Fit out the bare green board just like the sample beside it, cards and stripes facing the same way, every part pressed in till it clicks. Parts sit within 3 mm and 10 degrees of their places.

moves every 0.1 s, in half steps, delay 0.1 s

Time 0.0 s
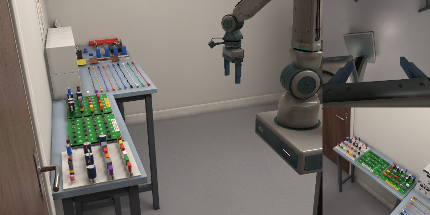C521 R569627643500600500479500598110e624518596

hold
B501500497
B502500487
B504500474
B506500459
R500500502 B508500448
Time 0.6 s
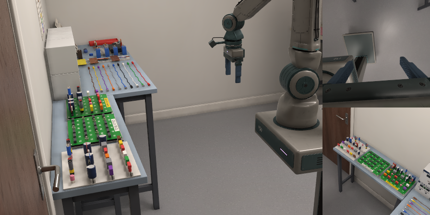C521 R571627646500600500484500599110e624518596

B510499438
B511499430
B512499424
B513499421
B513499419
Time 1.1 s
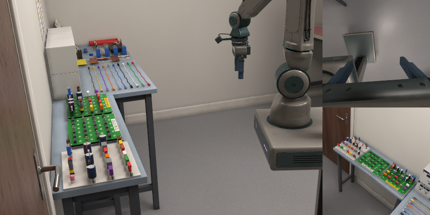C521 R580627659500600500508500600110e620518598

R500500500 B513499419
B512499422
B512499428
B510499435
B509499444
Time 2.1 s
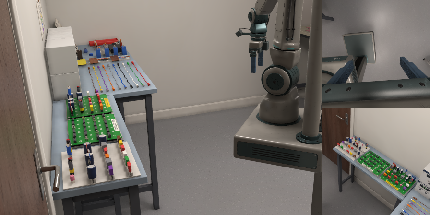C521 R602627676500600499546501589110e614518604

R497500500 B520500519
B533501531
B545502542
R496500501 B555502550
B562503554
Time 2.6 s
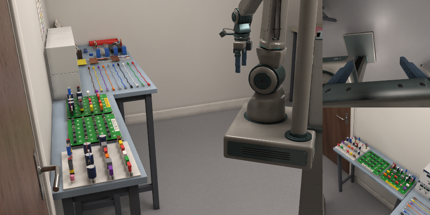C521 R581627680500600499538501593110e602518609

B566503558
B567504560
B566504558
B561503554
B554503546
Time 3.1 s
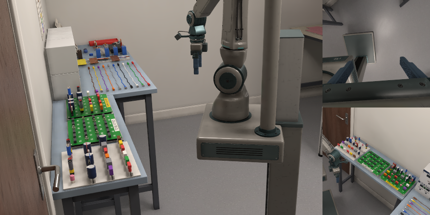C521 R532627683500600499518501598110e569518618

B545502539
B534502530
B522501517
R504500500
hold
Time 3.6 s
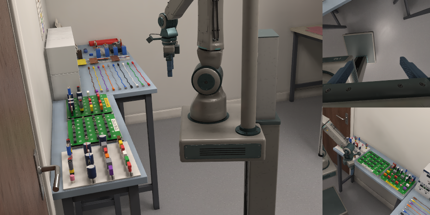C521 R505627680501600500507500600110e546518620

hold
hold
hold
hold
hold
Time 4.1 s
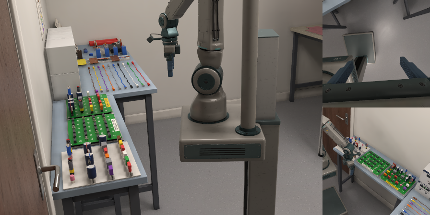C521 R506627680500600500507500600110e546518620

E500510
E500534
E501562
E501580
E501575
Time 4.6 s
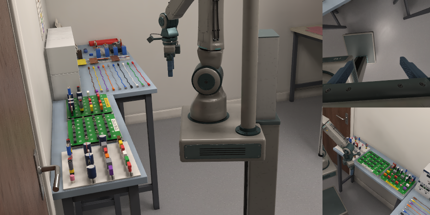C521 R506627680500600500507500600110e546518620

E501551
hold
hold
hold
hold
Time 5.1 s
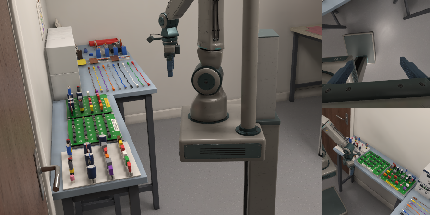C521 R506627680500600500507500600110e546518620

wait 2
R487500481500504500460
R471500460501510502460
R454500431501520502460
R442500414500530500460
R434500405500540500460
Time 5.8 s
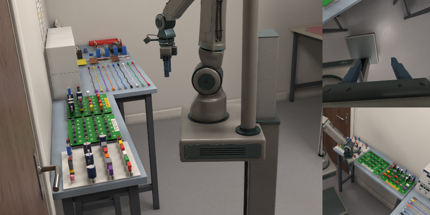C521 R501627673500600500514500599068e550518618

R431500404500546500487
R432500401498550501500
R432500401498552501500
R432500401498554501500
R430500402498556501500
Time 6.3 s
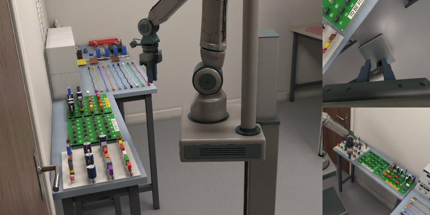C521 R484627648501600501552499585025e550518616

R430502402496556502500
R432506401497554503500
R434520405499550503500
R435536408498544501500
R439556416498538501500
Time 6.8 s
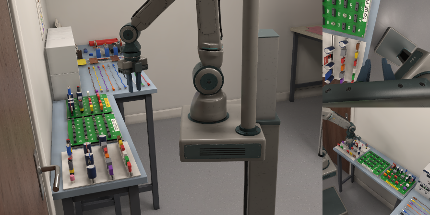C521 R468628623500600501586500551025e538518614

R446572423498530501500
R456588434498522501500
R463598446498516501500
R473604464498512501500
R481602476
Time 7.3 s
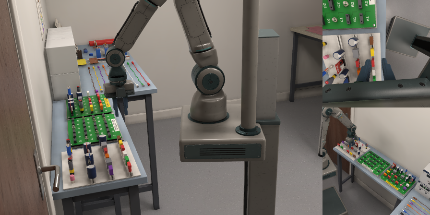C521 R455648604501600500596499528025e512522611

R490586487
R496564495
R500536500
R501514502
hold
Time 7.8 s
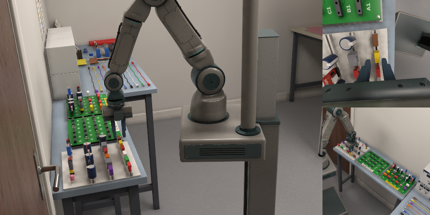C521 R452667601501600500597500526025e494531607

hold
hold
R501520502500502500500
R503538503
R503542503
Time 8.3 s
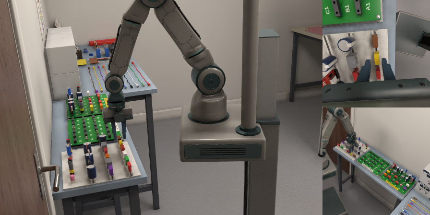C521 R453670601500600500597500525025e492531607

R501532502
R501518502
hold
hold
hold
R500500500500500500475
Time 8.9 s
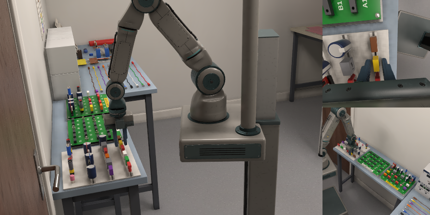C521 R453675601500600500597500525025e486535606

hold
hold
hold
R500490500
R500472500
R493452505
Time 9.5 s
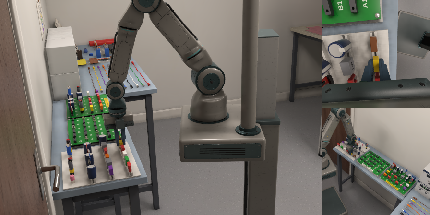C521 R453675601500600500597500525012e487535606

R485436515
R466434532
R446446552
R430468568
R421488574
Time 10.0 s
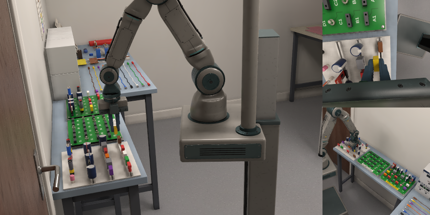C521 R446660607500600500597500525012e496529611

R423506573
R428520569503502501500
R443532554
R466538532501500502500
R486532513
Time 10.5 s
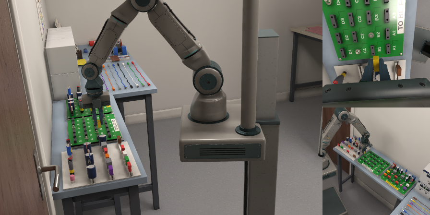C521 R428662625501600500597499524012e484537618

R497518503
hold
hold
hold
R501508497
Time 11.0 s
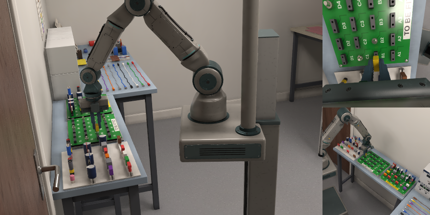C521 R426667627500600500597500524012e481539620

R501514497
R499516498
R500514500
R500514500
R500516500
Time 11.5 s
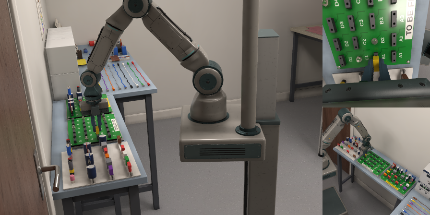C521 R426670626500600500597500524012e479541620

R500516500
R500520500
R500522500
R500524500
R500520500
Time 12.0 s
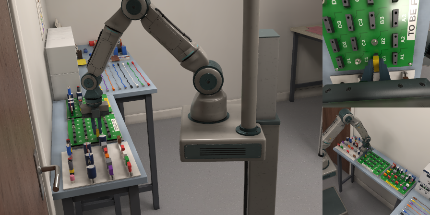C521 R426673626500600500597500525012e477543620

R500516500
R500508500
R500500500
R500498500
hold
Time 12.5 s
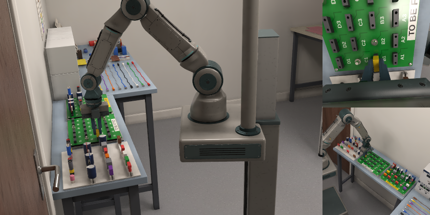C521 R426673626500600500597500525012e477543620

hold
R500498500500500500512
hold
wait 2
R502488499
R502468499
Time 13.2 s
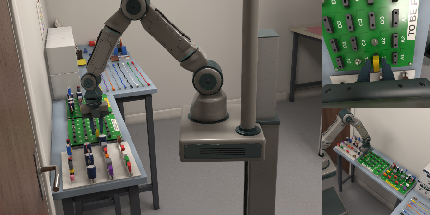C521 R426673626500600500597500525024e477543620

R506454484
R515454459
R523462429
R529472408
R534486400
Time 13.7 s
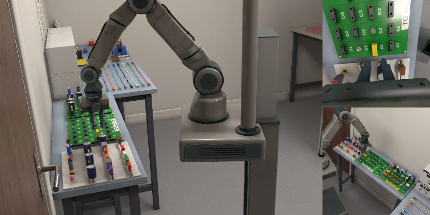C521 R428663618500600500597500525024e484536615

R535498397
R534506400
R534512404
R527518423
R518526451
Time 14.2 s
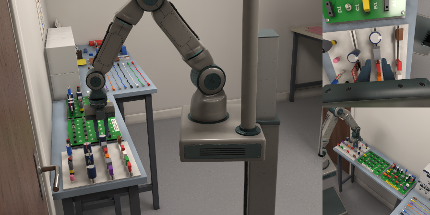C521 R437663593500600500597500525024e490534602

R507526477
R501516493
hold
hold
R500518500500498500500
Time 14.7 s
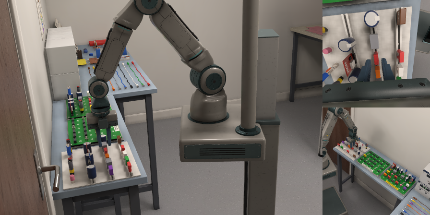C521 R440667586500600500597500525024e488536598

R500536500
R500542500
R500532500
R501516502
hold
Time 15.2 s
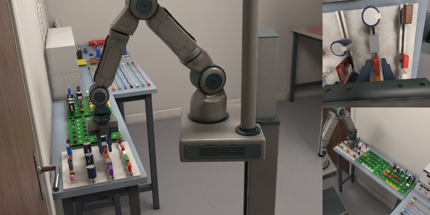C521 R440674586500600500597500525024e483539596

R500500500
hold
R500500500500500500476
hold
hold
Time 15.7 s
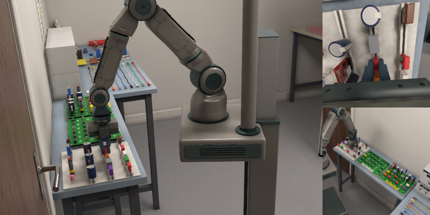C521 R440675586500600500597500525011e482540596

hold
R500496500
R500482500
R500464500
R500446504e536470521
R496436515e541466528
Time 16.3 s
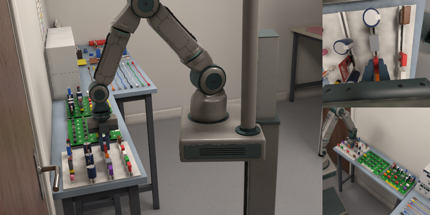C521 R440670586500600500597500525011e485538597

R488442542
R478456569
R472472591
R470480601
R469488603
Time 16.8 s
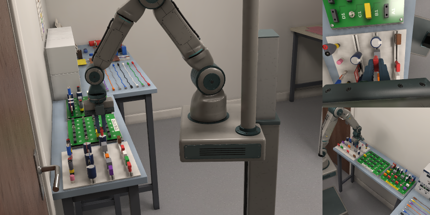C521 R435658601500600500597500525011e491532606

R468494601
R469500603500502500500
R469502603
R469506603
R468514601
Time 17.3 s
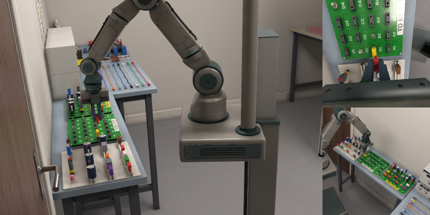C521 R427657628500600499597500525011e487534618

R469522594
R474528584
R482532558
R491534530
R496524511
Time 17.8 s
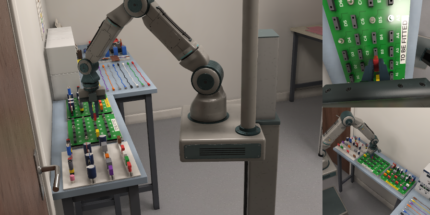C521 R420664648500600499597500525011e480542629

R499510503
R500502500
hold
hold
R500508500
R500514500
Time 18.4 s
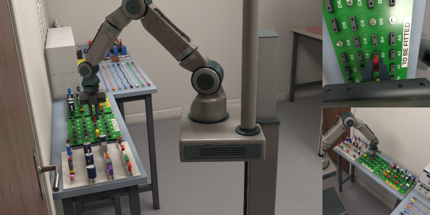C521 R420667649500600500597500525011e478544630

R500518500
R500516500
R502514499
R500514500
R500516500
